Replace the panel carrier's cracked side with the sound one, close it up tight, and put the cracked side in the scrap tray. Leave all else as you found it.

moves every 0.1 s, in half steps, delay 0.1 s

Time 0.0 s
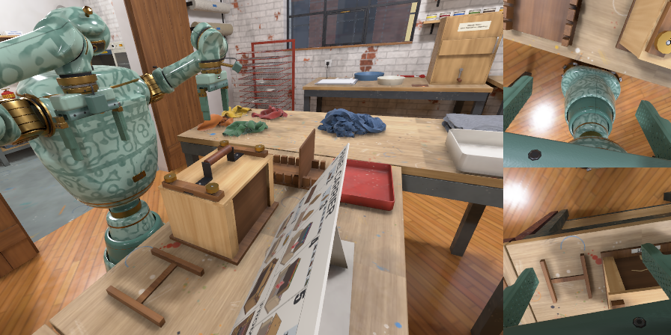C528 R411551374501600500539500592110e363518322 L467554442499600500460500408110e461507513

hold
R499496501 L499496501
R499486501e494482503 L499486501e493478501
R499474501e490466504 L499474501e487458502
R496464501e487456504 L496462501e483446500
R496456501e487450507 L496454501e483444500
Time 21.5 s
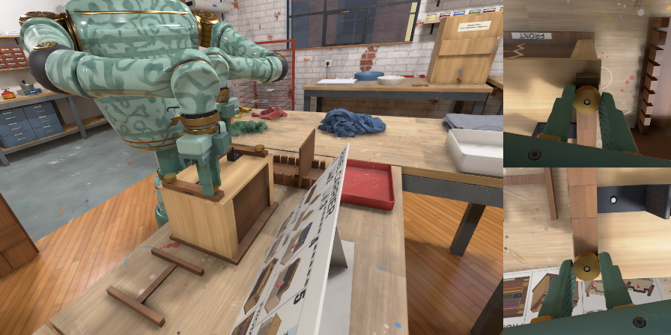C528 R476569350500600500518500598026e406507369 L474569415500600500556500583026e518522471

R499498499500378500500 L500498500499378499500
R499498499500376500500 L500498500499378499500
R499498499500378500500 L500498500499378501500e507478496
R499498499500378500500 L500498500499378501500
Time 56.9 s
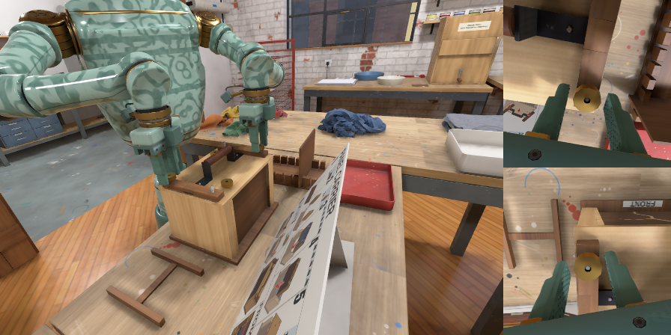C528 R449569363500600499536501593038e376516359 L501569401500600500560500580038e515528470

R499498501500622500500 L500498500500620500500
R500498503500622500500 L499500501500620500500
R499498501500622500500 L500500500500622500500e483518497
R499500501500622500500 L500500500500620500500
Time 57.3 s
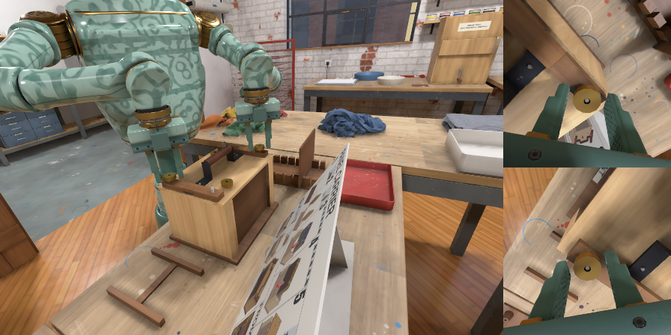C528 R450568364500600500595500531038e376512358 L501569401501600500600499504038e512531470

R500500500500614500500e500488497 L499500501500612500500e482520496
R500498500500572500500 L499498501500572500500
R500498500500526500500 L499500501501528499500
hold
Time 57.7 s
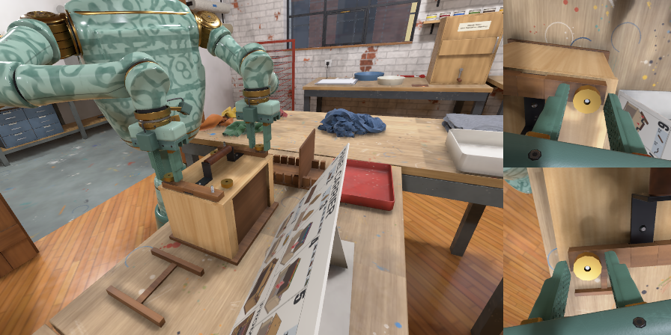C528 R449568363500600500594500466038e377510357 L501569401500600500582500443038e509535469

hold
R500500503500452500478 L500498500499450501478
R500500503500404500500 L500498500499404501500
R499500501500382500500 L501498501500384500500e514484503
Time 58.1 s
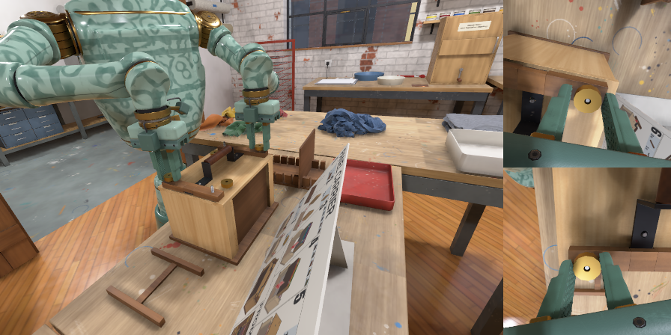C528 R450568363500600500599500488027e377510357 L501569401500600500593500463027e509534469

R499500501501382499500 L500498500500384500500
R499498501500382500500 L500498500500384500500
R499498501500382500500e499522507 L500498500500386500500
R499498501501382499500 L500498500500386500500
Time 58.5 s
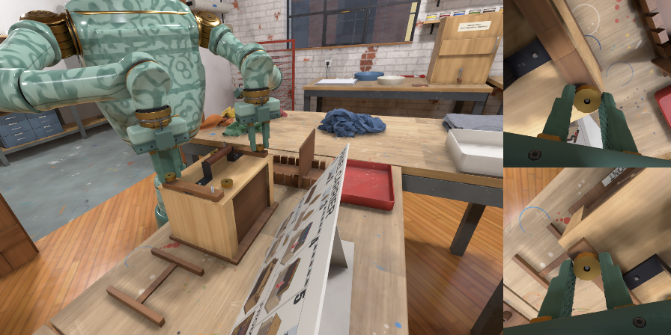C528 R450568364500600499574500568027e377513358 L501569401500600500589500545027e512530470

R499498501500382500500 L500498500500384500500e511486503
R499498501500380500500 L500498500499382499500
R499498501500380500500 L500498500499384499500
R499498501500382500500 L500498500500386500500
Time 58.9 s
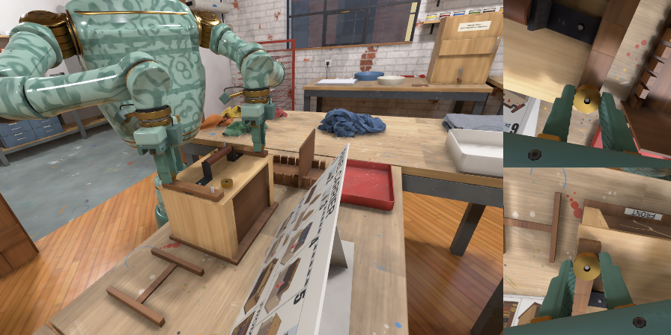C528 R450568364500600499496501600027e376517360 L501569401500600500526500597027e515527470

R499498501500382500500e502520510 L500496500500384500500e508486500
R500498500500382500500 L500496500499384499500
R499498499500384500500 L500496500499386499500
R499498499500384500500 L500496500500386500500
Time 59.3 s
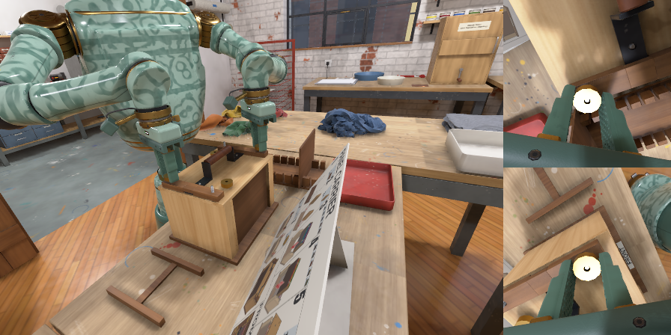C528 R450568364500600499421501561027e376521361 L501569401500600500445500583027e517523470

R499498499500382500500e503520511 L501496499499386499500
R499498499500380500500 L501496499499384499500
R500498500500384500500 L501496499499386499500e507486501
R500498500500382500500 L501496499499384499500
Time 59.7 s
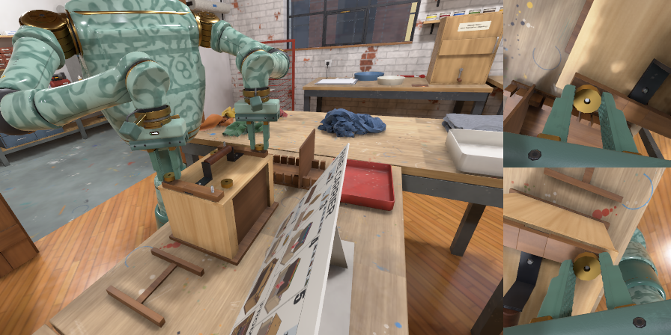C528 R449568364501600500402500480027e377525364 L501569401500600500401500515027e520519470

R500498500500382500500e507520513 L501496499499384499500
R500498500500382500500 L501496499499386499500
R500500500500382500500 L501496499499384499500
R500500500499382501500e507520515 L501496499499384499500
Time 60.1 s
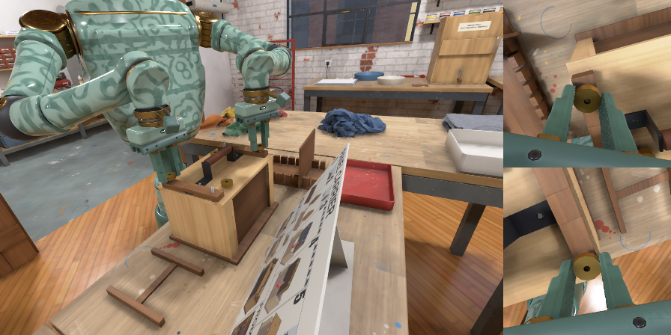C528 R449568364500600500451500413027e378529366 L500569401500600500423500436027e521516470

R500500500499382501500 L501496499499384499500
R501498499500382500500 L501496499499386499500e504486499
R501498499500390500500 L501496499499392499500
R500494500500430500500 L501492499500432500500
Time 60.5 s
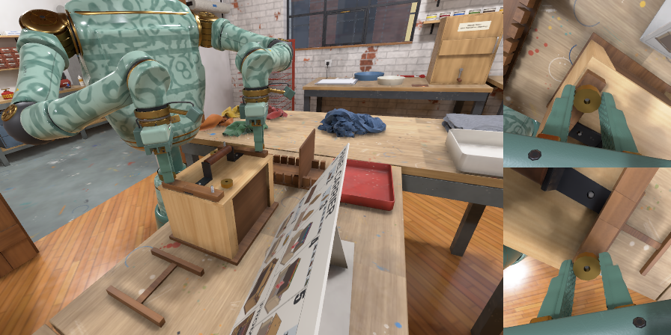C528 R449568364500600500535500406027e379533369 L500568401500600500497500400027e522512469

R500492500 L501490499499474501500
R500492500500496500500 L501492499
R500496500
hold
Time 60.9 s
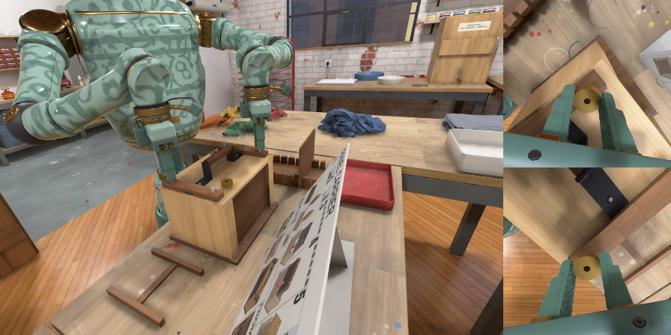C528 R449567364500600500554500416027e380533369 L501567401499600500518500402027e523510469

hold
R500480500500516500500 L500482500500520497500
R500464503500530500500 L500466500500538497500
R501462507500532500500 L500462497500544500500
R504474513501530499500 L496472496500542500500
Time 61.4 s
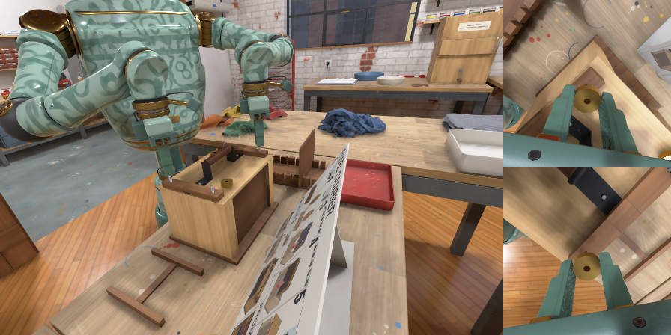C528 R450563364500600499544499410027e380530367 L501564401501600500505500400027e523508469

R512488528501534499500e511488497 L491484486500542500500
R519502541500540500500e518496504 L487494476501544499500
R520514545500544500500e520502508 L483504463501550499500
R516524538500548500500e516510510 L480508458500558500500
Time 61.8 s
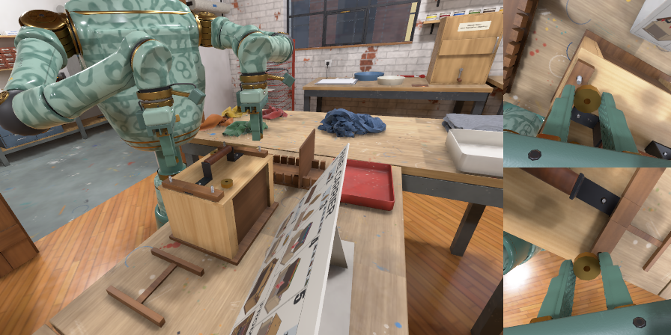C528 R452560369500600500520500402027e382526366 L499560398500600500474500404027e522507466

R509538525501548499500 L481516465500562500500
R504548513500546500500 L487526476500562500500
R501544504500532500500 L493536487499560499500
R500532503500518500500 L497546497499556499500
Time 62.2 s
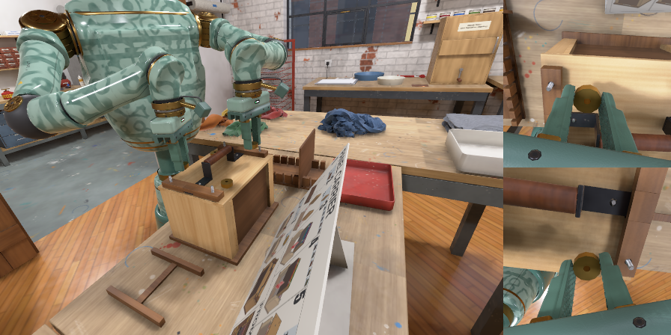C528 R454568375500600500485500401027e383530368 L496564390500600501435501424027e516512459

R499516501 L500542500500542500500e484538504
R500504500500502500515 L499530501500526500500
L499516501500512500500
hold
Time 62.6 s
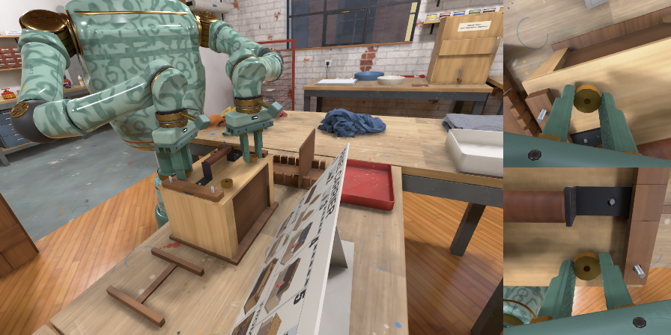C528 R455573375500600500477500403032e383532370 L496572390500600500415500448027e513519459

hold
L500498500499500499515
hold
L499500501500500500500
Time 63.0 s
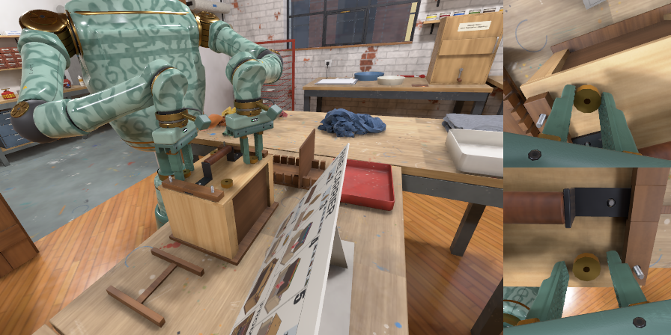C528 R455573375500600500477500403042e383532370 L496573390500600500414500450038e513519460

hold
hold
hold
R499478501499520499500 L500474500500516500500
R499458501499540499500 L499446501500532500500
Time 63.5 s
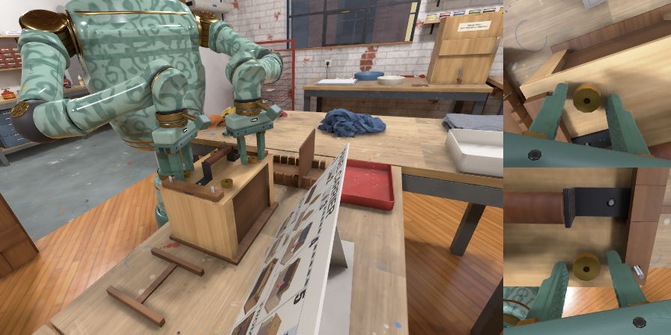C528 R455572375500600500476500403042e383532370 L495573390500600500413500450042e513519460

R499446504499552496500 L492426511500548500500
R497450509497554492480 L483422526501558501473
R497462517494550480500e477492489 L472422546501564501500
R498482528488544469500 L460428564500566500500
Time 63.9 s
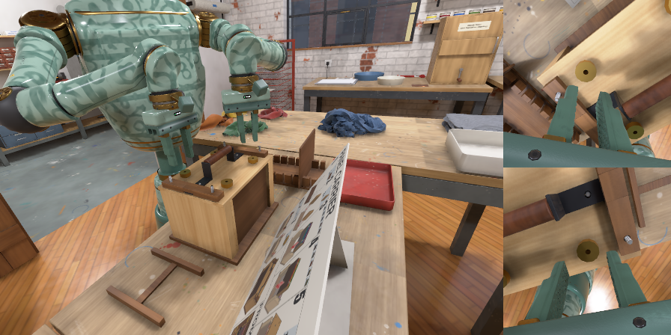C528 R455562376505600497442500419027e382525365 L494557393500600500401500485015e516513460

R493504544478542456500 L450432577500570500500
R488520555470542448500 L450436580503570500500
R481534568470540451500e451584553 L461448566503556500500e517472517
R477542572478540456500 L472464546503540500500e510482510
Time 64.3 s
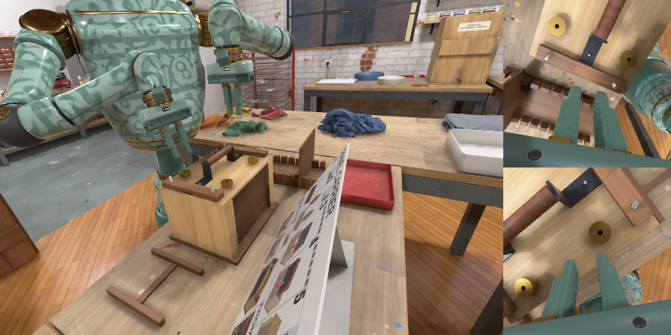C528 R453564385533591475421511439022e373533368 L484544408501600499406501533015e523505467

R482538558499544455500 L485482524503522500500
R492526534518546447500
R500518511533548440500
R507512501543550433500
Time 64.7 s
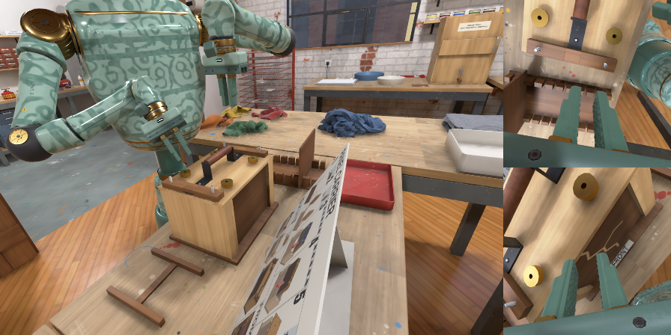C528 R450571395552577463415542469022e362547379 L482540413501600499411501546015e524503468

R510506496544548432500
R508504494540544436500e434510530
R506504494532536450500e451510530
R504502496522526466500e469510526
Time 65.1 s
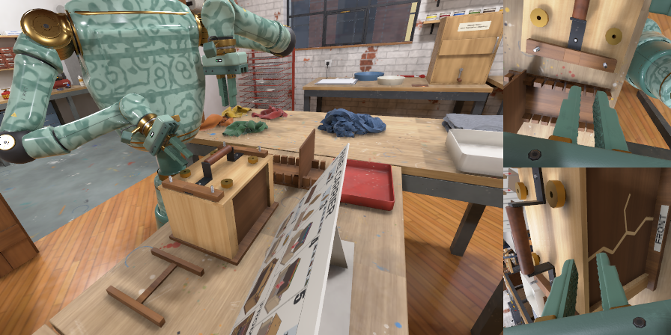C528 R452573395572559463442580514022e347550385 L481540413500600500411500546015e524503468

R501500496511514480500
hold
R500500500
hold
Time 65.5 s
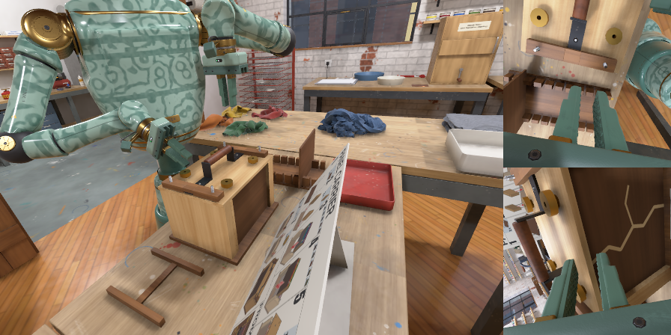C528 R452573394576553461453585524022e342552389 L481540413500600500411500546015e524503468

hold
hold
R504502499496500493500
R507502496493500485500
R508504494490500482500
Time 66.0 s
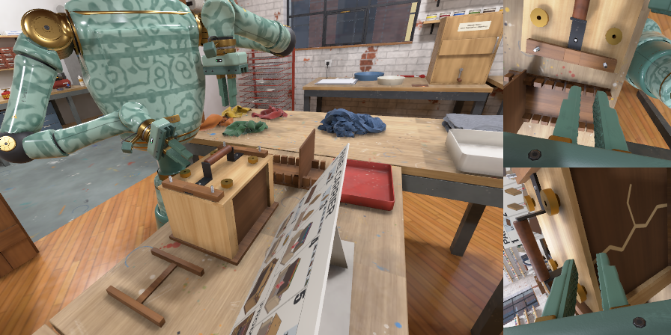C528 R453573394577549460456587523022e342552389 L482540413500600500411500546015e524503468

R510504493490500479500
R511506494488500478500
R510504496488502480500
R507502496490502482500
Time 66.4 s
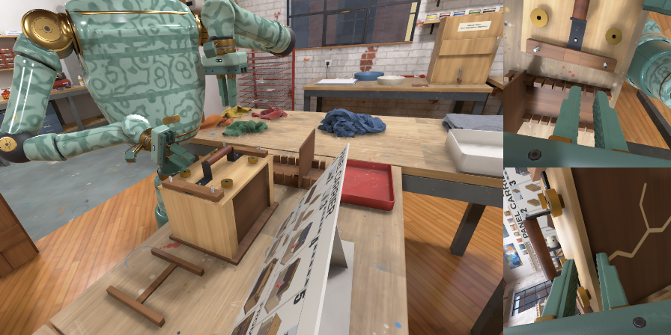C528 R455574392583534457470594516022e340552391 L481540413500600500411500546015e524503468

R507502496491500483500
R507502496494500489500
R508502497
R504498499
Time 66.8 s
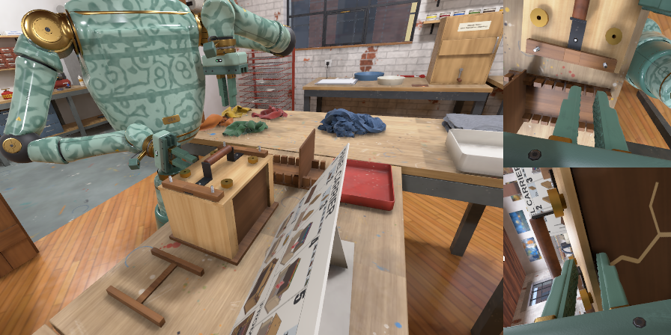C528 R456575391586523454479597511022e340554394 L481540413500600500411500546015e524503468

R503494500
R500488500499500499500
R500482500
R500480500499500496500
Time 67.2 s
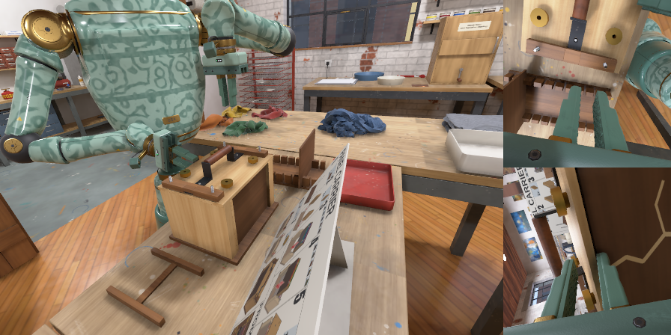C528 R457573391586523454480597510022e340554394 L482540413500600500411500546015e524503468

R501480499497500494500
R504486499497500494500
R507490496497500494500
R517496491496500490500
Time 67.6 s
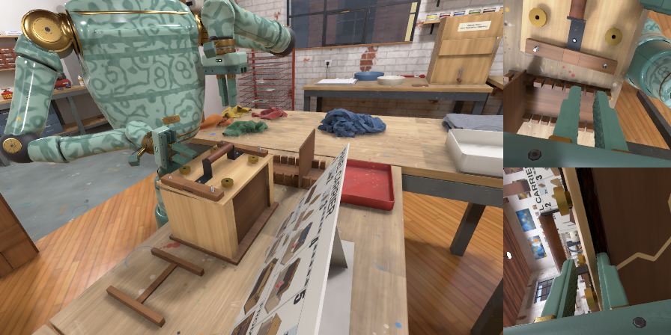C528 R457570391587520454482598509022e340554394 L481540413500600500411500546015e524503468

R527498487494500489493
R530500484494500489500
R527500484494500489500
R517504491496500490500
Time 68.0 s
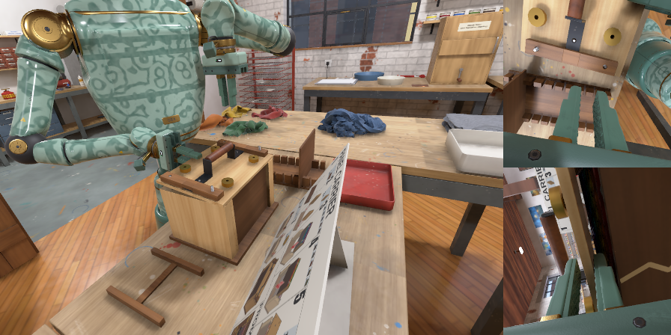C528 R462570389588511454490599505016e343555394 L481540413500600500411500546015e524503468

R507504499497500494484
hold
R501500499
hold
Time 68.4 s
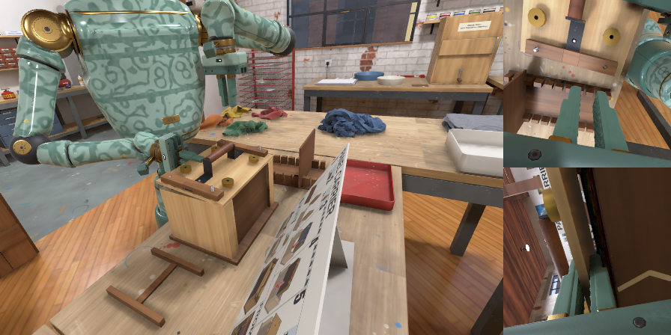C528 R463572388588508454493600503008e345556395 L481540413500600500411500546015e524503468

hold
hold
R499496501497500494500e501498496
R497494503496500490500
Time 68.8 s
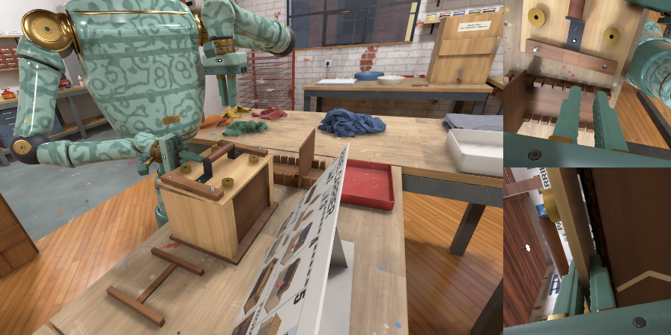C528 R463572388588508454493600503008e345556395 L481540413500600500411500546015e524503468

R496490501494500489500
R494488503494500489500
R496484504
R497480503
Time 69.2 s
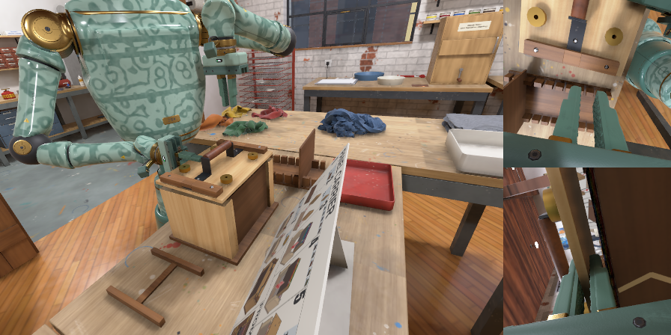C528 R463571388589501454499600500008e345556395 L482540413500600500411500546015e524503468

R499478501
R500476500 L497498503
R501476501
R500470500497500494500
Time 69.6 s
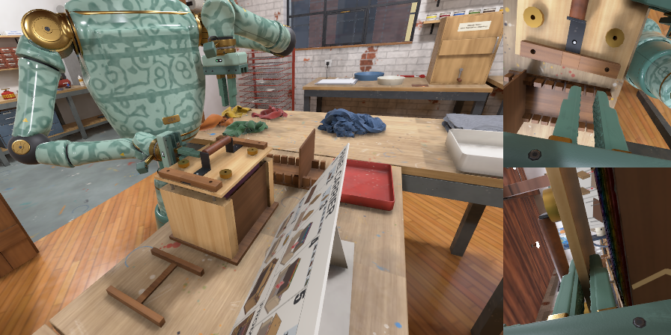C528 R463567388589502454499600501008e344555395 L481540413500600500411500546015e524503468

R500464497
R497460494497500494500
R490468479497502494500
R481478462
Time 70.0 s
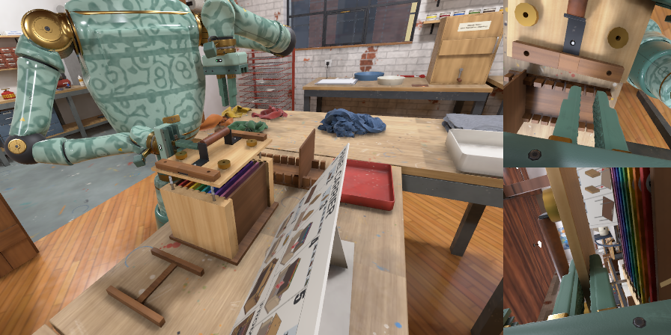C528 R463561387589500454500600500008e344555393 L482540413500600500411500546015e524503468

R475488451499504496500
R472492445497504497500 L496500499
R472496445497504497500 L484508490497500494500
R472494442497504497500 L470516479493500487500
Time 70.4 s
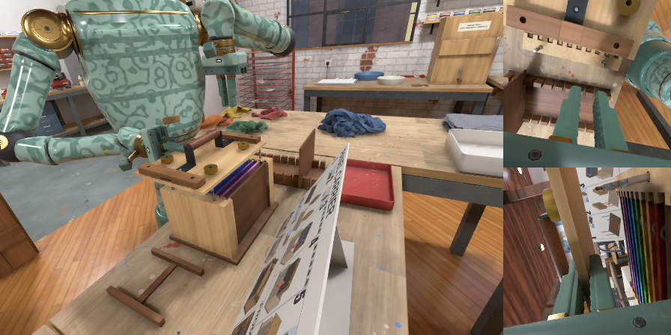C528 R458560376588500452500600500008e339551389 L481541412501600500411501546015e524503468

R472496442499506496500e477474478 L454526467490500482500
R472496442e480474478 L444532457488500478500
R471496444497504497500e477476483 L440536453487500476500
R472496442e477478486 L439538454487500476500
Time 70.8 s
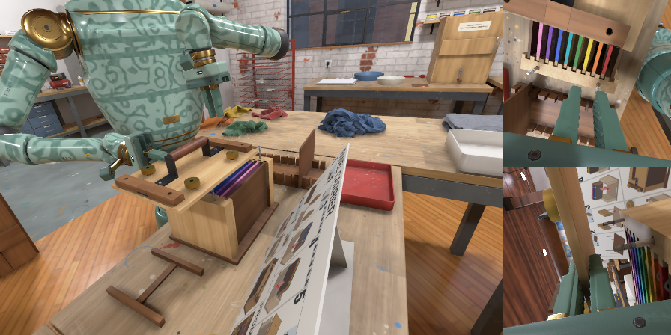C528 R452560364586499450501600500008e334545385 L471547405515599493412516545015e517504458

R474494444497504497500 L442544457487500476500
R472494445497506497500 L449552461487500476500e433534451
R471494444497506497500 L463560469487500479500e440546470
R472496445497504497500 L473568476488500480500e449552484
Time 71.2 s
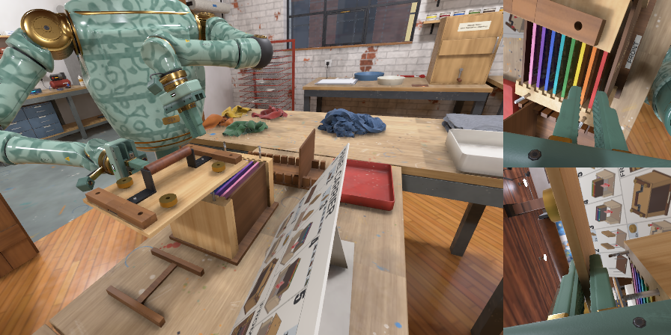C528 R446560352585500447500600500008e329540382 L460557395531594485417535543015e504509446

R474494444497504497500 L483566483490500485500e459552493
R474496444499504496500 L486562489493500487500e466548500
R474494444497504497500 L491550494494500492500
R471494444497506497500 L496538499
